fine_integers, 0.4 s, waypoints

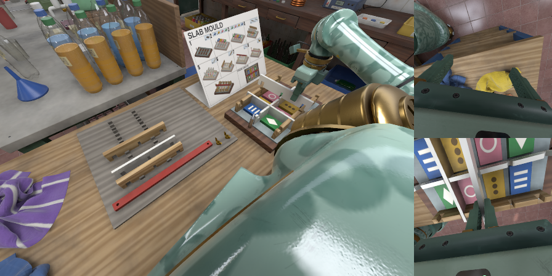R 199 -609 944, -1 0 -100, -13 -99 1, 8. L 204 578 1013, 1 0 -100, 58 82 1, 110. Base. Head -48 54. Camera 136 -54 1311, 39 -44 -81, -74 -67 0
19923,-60867,94369,31298,-2025,-103,752,20440,57799,101255,9447,29847,39,11000,0,0,0,-8365,9434

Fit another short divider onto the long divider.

19907,-60912,93632,31235,-2015,-201,0,20457,57803,101247,9446,29850,37,11000,0,-2,0,-8356,9432
